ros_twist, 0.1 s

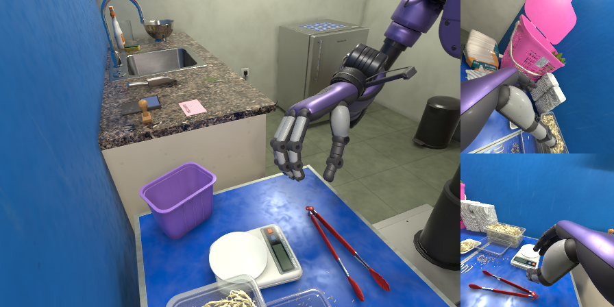R 695 -34 184, 31 46 -83, 95 -11 29, 64, tips 26 37 217, 37 127 219, 7 127 219, -22 129 213, -48 133 191. L 727 419 292, 92 -34 -21, -29 -93 23, 168, tips 26 18 216, 37 -182 218, 7 -183 219, -22 -184 213, -49 -181 180. Camera 1041 405 612, -24 -79 -56, -94 34 -7

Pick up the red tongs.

right_twist: {linear: {x: -0.046, y: 0.177, z: -0.116}, angular: {x: -0.41, y: 0.16, z: -0.03}}
right_gripper: {position: 0.065}
right_thumb: {thumb_x: 0.000, thumb_y: 0.000, thumb_z: 0.000}
right_index: {index_x: 0.000, index_y: 0.000, index_z: 0.000}
right_middle: {middle_x: 0.000, middle_y: 0.000, middle_z: 0.000}
right_ring: {ring_x: 0.000, ring_y: 0.000, ring_z: 0.000}
right_little: {little_x: 0.000, little_y: 0.000, little_z: 0.000}
left_twist: {linear: {x: 0.000, y: 0.000, z: 0.000}, angular: {x: 0.00, y: 0.00, z: 0.00}}
left_gripper: {position: 0.168}
left_thumb: {thumb_x: 0.000, thumb_y: 0.000, thumb_z: 0.000}
left_index: {index_x: 0.000, index_y: 0.000, index_z: 0.000}
left_middle: {middle_x: 0.000, middle_y: 0.000, middle_z: 0.000}
left_ring: {ring_x: 0.000, ring_y: 0.000, ring_z: 0.000}
left_little: {little_x: 0.000, little_y: 0.000, little_z: 0.000}
